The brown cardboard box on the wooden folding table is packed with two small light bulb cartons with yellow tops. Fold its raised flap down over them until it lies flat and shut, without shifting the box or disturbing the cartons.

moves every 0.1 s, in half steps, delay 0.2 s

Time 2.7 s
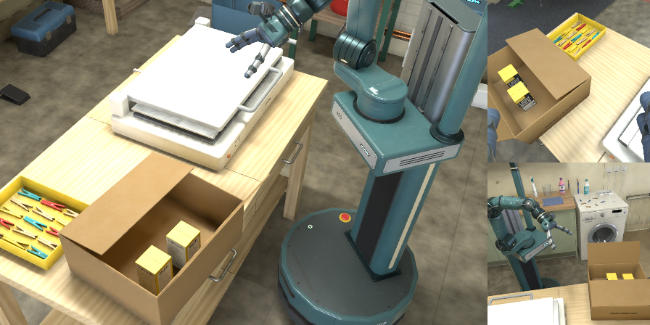C544 R503671509426562473468503595106t500437622i510562623m490562623e585639566

hold
R500506486500498498500
R498516464502494496500
R497528439505488492500
R495540417505482489500
R494544407508476485500
R495544405508472483500
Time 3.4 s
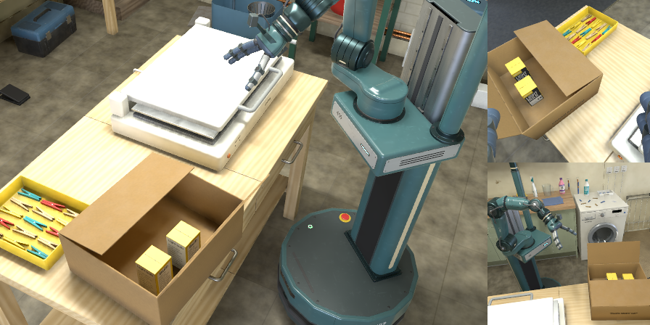C544 R503675500431565470462503593106t500437622i510562623m490562623e580639562

R494544407508470483500
R494542409510468483500
R496540411510468483500
R496540411508470483500
R496542411508470483500
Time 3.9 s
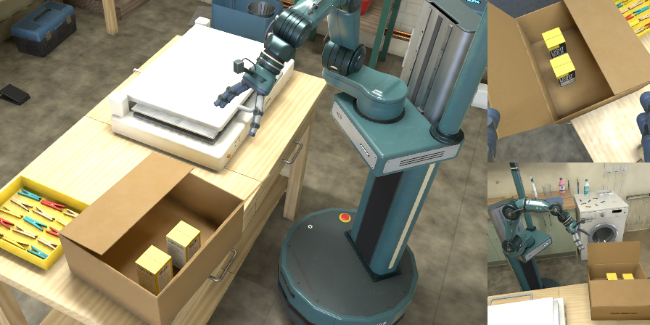C544 R502688473452579461439503579106t500437622i510562623m490562623e565642544

R494542409508470483500
R494542407508474483500
R496542409508476487500
R498536423505482491500
R500524444503488494500
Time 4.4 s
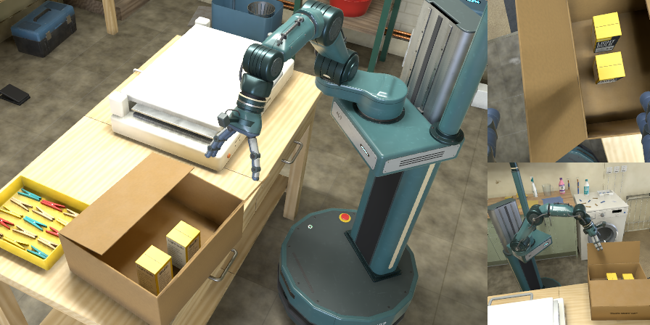C544 R500700448478588458421509561106t500437622i510562623m490562623e549651521

R501512470
R501504492
R500500502500500500500
hold
R502498502
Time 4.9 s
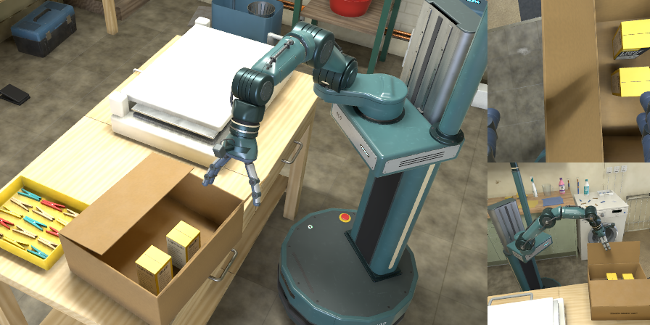C544 R500705437484590459417511555106t500437622i510562623m490562623e543658507

hold
R502512504
R502538504500498502500e498516504
R499558506502496504500e497524506
R497566510501496506500
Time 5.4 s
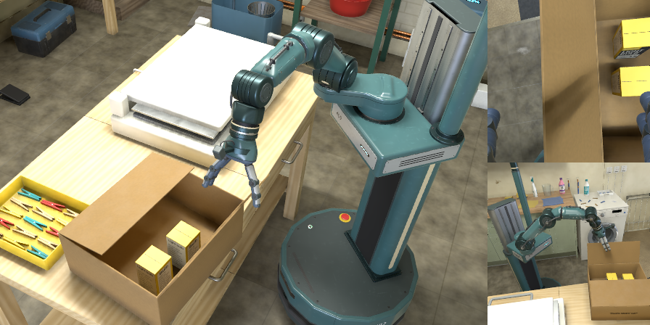C544 R500709437484590459417510554106t500437622i510562623m490562623e543659507

R484548518503496508500
R462516530505496509500
R443490538505496511500
R433478545507496513500
R426480548508496515500
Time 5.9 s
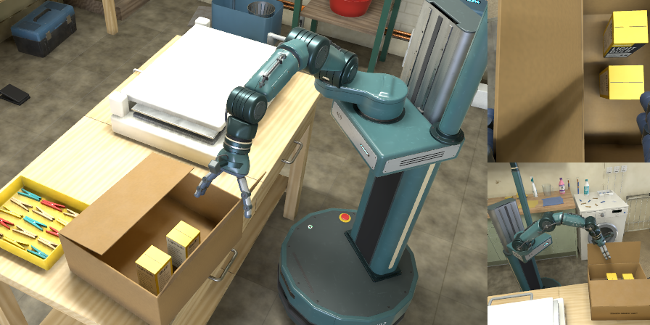C544 R492718442479590461414502551106t500436622i510562623m490562623e540663509

R424486548508494515500
R426496548509494513500
R428506548509496513500
R432522547509496513500
R437538543509496513500
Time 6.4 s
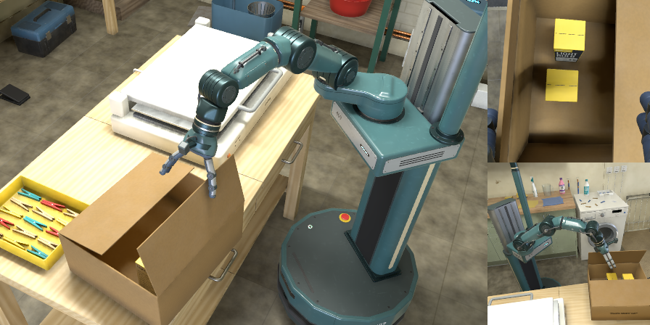C544 R474716454471590467412489547106t500436622i510562623m490562623e534664512

R443554538509496511500
R454564529509496509500
R470564521507498507500e480540498
R482556514e486536500
R491540509500500502500
